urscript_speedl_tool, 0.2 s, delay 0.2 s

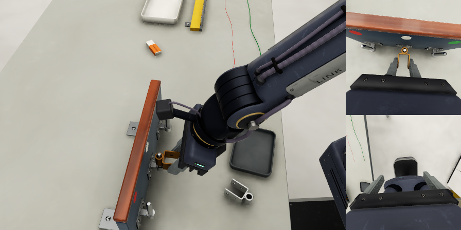R 559 268 622, 0 100 0, 100 0 4, 110. L 2 519 287, -42 91 6, 14 0 99, 29. Camera 1444, -1 79 61, 100 1 0

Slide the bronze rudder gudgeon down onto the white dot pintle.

speedl(in_tool([0.000, 0.000, 0.000, 0.00, 0.00, 0.00]), a=5) # right
rq_move(0) # right
speedl(in_tool([-0.010, 0.000, 0.021, 0.00, 0.00, 0.00]), a=5) # left
rq_move(254) # left
